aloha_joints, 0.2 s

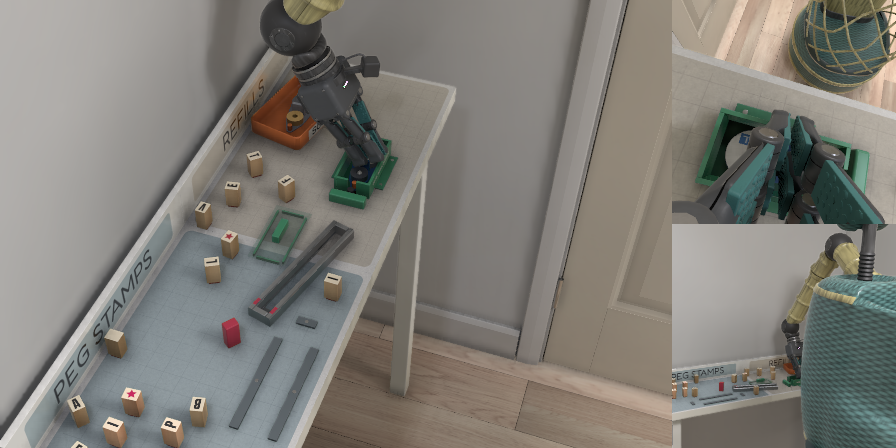R joints 120 21 0 89 -15 -61 6, 672 -397 45, -50 10 -86, 19 98 0, 4. Torso joints 718. Camera 534 758 1068, 11 -69 -71, -99 -16 0
[2.096, 0.366, 0.009, 1.553, -0.255, -1.072, 0.109, 0.04, 0.718]

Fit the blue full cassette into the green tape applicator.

[2.092, 0.366, 0.009, 1.550, -0.255, -1.070, 0.108, 0.00, 0.718]
